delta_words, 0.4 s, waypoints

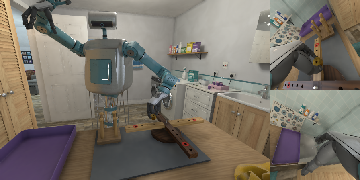R -449 -139 643, 0 100 0, -35 0 -94, 96, tips 15 -12 123, 21 106 124, 4 106 125. L 107 312 628, 0 100 0, 79 1 61, 17, tips 15 -25 124, 15 -69 125, 6 -44 64. Base. Camera 431, 0 25 97, 100 0 0

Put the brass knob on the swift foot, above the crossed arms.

R up 1 L right 62 up 6 near 12 ccw 17 close 15t502488497i501512497m500499499 B500500500
